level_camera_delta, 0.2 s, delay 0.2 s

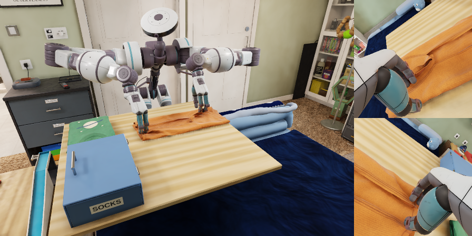R -180 514 904, -1 100 2, 37 2 -93, 40, tips 21 28 153, 30 89 155, 5 88 154. L 109 508 1099, -2 100 2, -36 -3 93, 41, tips 21 -27 153, 30 -88 155, 6 -88 154. Base. Camera 1407, -1 46 89, 100 2 0

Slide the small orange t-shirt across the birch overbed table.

R498499505504500502499t500500500i500501499m500500500 L498499505504500502499t500500500i500500500m500500500 B500500500
